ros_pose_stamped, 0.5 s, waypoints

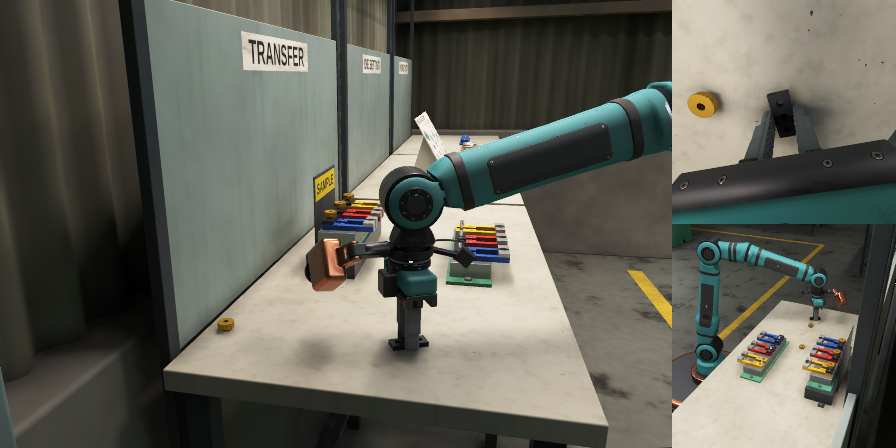R 671 -45 14, 0 0 -100, -9 100 0, 24. Base. Camera 869 699 406, -11 -96 -26, -99 12 -2
pose: {position: {x: 0.6714, y: -0.0450, z: 0.0138}, orientation: {x: 0.047, y: -0.999, z: 0.000, w: 0.002}}
gripper: {position: 0.0236}
base: {forward: 0.0000, left: 0.0000, turn_left: 0.000}

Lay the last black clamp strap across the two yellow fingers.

pose: {position: {x: 0.6390, y: -0.1026, z: 0.0493}, orientation: {x: 0.117, y: -0.993, z: 0.000, w: 0.002}}
gripper: {position: 0.0000}
